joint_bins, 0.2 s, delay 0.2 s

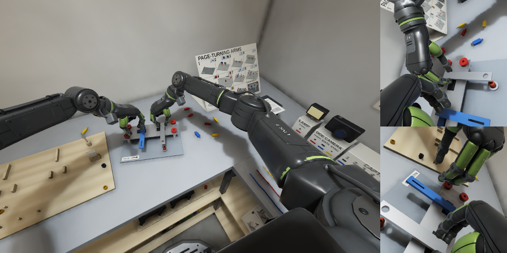R joints 75 22 -74 47 106 -69 -58, 610 -109 74, -6 1 -100, 23 97 0, 14, tips 16 32 125, 24 61 126, 6 61 126, -10 43 56, -22 42 51. L joints 93 23 -103 76 104 -44 -15, 569 8 126, 0 1 -100, -45 89 1, 31, tips 15 -24 124, 23 -70 125, 6 -70 125, -10 -40 66, -21 -39 59. Torso joints 403. Base. Head -23 46. Camera 99 -32 573, 64 -27 -72, -39 -92 0

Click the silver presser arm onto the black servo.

128 128 128 128 128 128 128 1 128 128 128 128 128 128 128 128 128 128 128 128 128 128 128 128 128 128 128 128 128 128 82 128 128 128 128 128 128 128 128 128 128 128 128 128 128 128 128 128 128 128 128 128
